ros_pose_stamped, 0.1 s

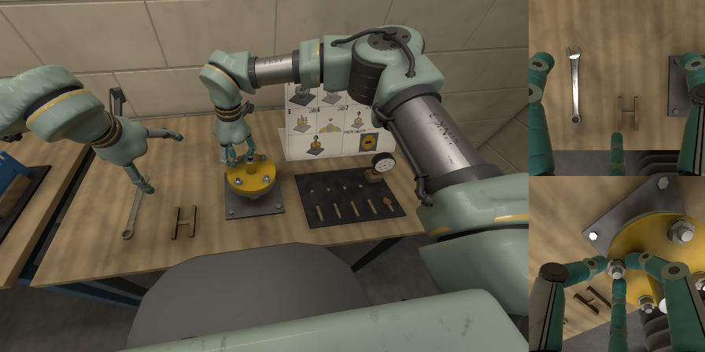R 518 13 948, 0 0 -100, -91 -41 0, 25, tips 0 -21 146, 20 8 147, -15 12 146. L 478 216 1029, 48 0 -88, 43 -87 23, 142, tips 0 82 147, 71 -41 147, -71 -41 147. Base. Head -8 52. Camera 101 -9 1387, 61 -9 -79, -14 -99 0
right_pose: {position: {x: 0.5177, y: 0.0131, z: 0.9485}, orientation: {x: -0.840, y: 0.542, z: -0.001, w: 0.001}}
right_gripper: {position: 0.0251}
right_thumb: {thumb_x: 0.0000, thumb_y: -0.0208, thumb_z: 0.1457}
right_index: {index_x: 0.0197, index_y: 0.0079, index_z: 0.1465}
right_middle: {middle_x: -0.0151, middle_y: 0.0124, middle_z: 0.1457}
left_pose: {position: {x: 0.4784, y: 0.2159, z: 1.0294}, orientation: {x: 0.938, y: 0.246, z: 0.237, w: 0.063}}
left_gripper: {position: 0.1421}
left_thumb: {thumb_x: 0.0000, thumb_y: 0.0818, thumb_z: 0.1468}
left_index: {index_x: 0.0706, index_y: -0.0410, index_z: 0.1466}
left_middle: {middle_x: -0.0711, middle_y: -0.0409, middle_z: 0.1467}
base: {forward: 0.0000, left: 0.0000, turn_left: 0.000}
head: {pan: -0.142, tilt: 0.900}

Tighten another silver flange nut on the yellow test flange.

right_pose: {position: {x: 0.5177, y: 0.0134, z: 0.9488}, orientation: {x: -0.840, y: 0.543, z: 0.000, w: 0.001}}
right_gripper: {position: 0.0316}
right_thumb: {thumb_x: 0.0000, thumb_y: -0.0232, thumb_z: 0.1462}
right_index: {index_x: 0.0218, index_y: 0.0107, index_z: 0.1466}
right_middle: {middle_x: -0.0201, middle_y: 0.0126, middle_z: 0.1467}
left_pose: {position: {x: 0.4782, y: 0.2158, z: 1.0295}, orientation: {x: 0.938, y: 0.246, z: 0.237, w: 0.063}}
left_gripper: {position: 0.1417}
left_thumb: {thumb_x: 0.0000, thumb_y: 0.0816, thumb_z: 0.1473}
left_index: {index_x: 0.0705, index_y: -0.0409, index_z: 0.1466}
left_middle: {middle_x: -0.0704, middle_y: -0.0412, middle_z: 0.1464}
